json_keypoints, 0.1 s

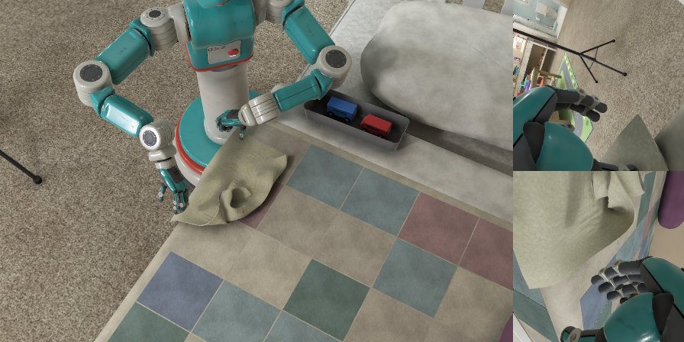R 505 -221 50, 37 -50 -78, 71 70 -11, 40, tips 10 6 82, 14 56 83, 2 56 82, -8 56 80, -18 57 72. L 322 -39 12, 5 -19 -98, 70 70 -10, 46, tips 9 0 82, 16 -56 83, 4 -56 83, -7 -26 43, -14 -26 39. Camera 1257 -161 1308, -52 10 -85, 26 97 -5
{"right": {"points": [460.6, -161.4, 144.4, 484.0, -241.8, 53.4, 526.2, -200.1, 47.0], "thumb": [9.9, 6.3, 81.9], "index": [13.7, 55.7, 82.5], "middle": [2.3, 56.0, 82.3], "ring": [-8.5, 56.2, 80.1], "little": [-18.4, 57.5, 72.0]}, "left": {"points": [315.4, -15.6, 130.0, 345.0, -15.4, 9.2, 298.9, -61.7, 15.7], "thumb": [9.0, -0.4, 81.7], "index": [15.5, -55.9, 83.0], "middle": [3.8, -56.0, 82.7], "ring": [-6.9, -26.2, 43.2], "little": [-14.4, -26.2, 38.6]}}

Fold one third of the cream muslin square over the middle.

{"right": {"points": [460.4, -161.4, 144.7, 483.7, -241.9, 53.7, 526.2, -199.8, 47.3], "thumb": [10.0, 6.0, 81.9], "index": [13.7, 56.2, 82.5], "middle": [2.3, 56.1, 82.3], "ring": [-8.6, 56.4, 80.1], "little": [-18.3, 58.1, 72.0]}, "left": {"points": [314.7, -16.2, 129.2, 338.2, -22.3, 9.0, 303.2, -57.2, 14.3], "thumb": [10.9, -10.3, 82.3], "index": [15.5, -56.5, 82.7], "middle": [3.9, -56.9, 82.7], "ring": [-7.0, -26.2, 43.2], "little": [-13.9, -26.3, 38.0]}}
